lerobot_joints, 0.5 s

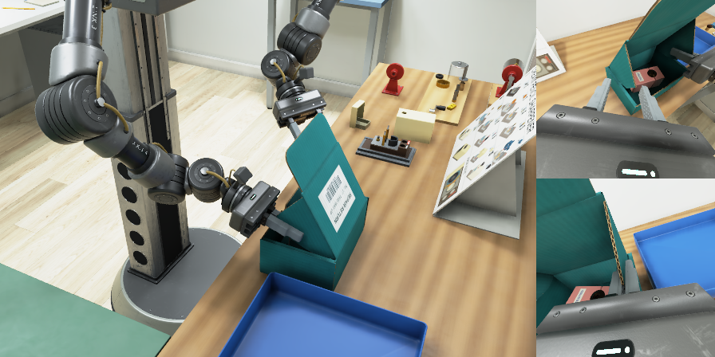R joints 34 47 -101 87 59 -29 -116, 568 -364 122, 97 0 -26, -1 -100 -3, 2. L joints 79 -9 -138 96 1 -65 -62, 503 -129 179, 71 -48 -51, -62 -78 -13, 50. Torso joints 930. Base. Camera 845 -1041 752, -37 73 -57, 89 46 2
{"right_j1.pos": 34.3, "right_j2.pos": 47.4, "right_j3.pos": -100.9, "right_j4.pos": 86.7, "right_j5.pos": 58.8, "right_j6.pos": -29.1, "right_j7.pos": -115.8, "right_grip.pos": 2, "left_j1.pos": 79.4, "left_j2.pos": -9.3, "left_j3.pos": -137.9, "left_j4.pos": 95.5, "left_j5.pos": 1.0, "left_j6.pos": -65.0, "left_j7.pos": -62.4, "left_grip.pos": 46, "t1.pos": 930.2, "forward.pos": 0.0, "left.pos": 0.0, "turn_left.pos": 0.0}

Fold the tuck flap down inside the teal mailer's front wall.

{"right_j1.pos": 34.5, "right_j2.pos": 47.4, "right_j3.pos": -101.1, "right_j4.pos": 86.9, "right_j5.pos": 58.4, "right_j6.pos": -29.1, "right_j7.pos": -116.0, "right_grip.pos": 0, "left_j1.pos": 89.9, "left_j2.pos": 3.0, "left_j3.pos": -136.4, "left_j4.pos": 95.2, "left_j5.pos": 11.3, "left_j6.pos": -31.5, "left_j7.pos": -84.4, "left_grip.pos": 46, "t1.pos": 929.1, "forward.pos": -0.1, "left.pos": 0.0, "turn_left.pos": 0.0}
